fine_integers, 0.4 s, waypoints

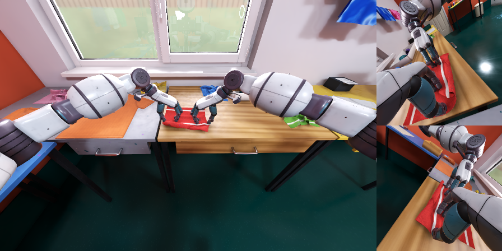R 791 -80 782, 0 3 -100, 11 99 3, 43, tips 21 26 153, 30 89 154, 6 89 155. L 812 101 781, 1 -1 -100, -12 99 -1, 44, tips 21 -25 153, 30 -89 155, 6 -89 154. Base. Head 0 42. Camera 265 0 1221, 74 0 -67, 0 -100 0
79062,-7990,78245,1734,31334,528,4271,2103,2617,15328,2950,8944,15440,584,8913,15451,81229,10128,78131,-1914,31273,-196,4350,2137,-2519,15336,2966,-8926,15475,618,-8893,15434,0,0,0,11,7321

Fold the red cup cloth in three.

79078,-8005,78230,1730,31336,532,4192,2099,2713,15271,2948,9003,15423,578,8965,15453,81625,9851,79119,-1855,31308,2718,4343,2129,-2560,15353,2968,-8952,15458,621,-8893,15420,-5,15,0,8,7323
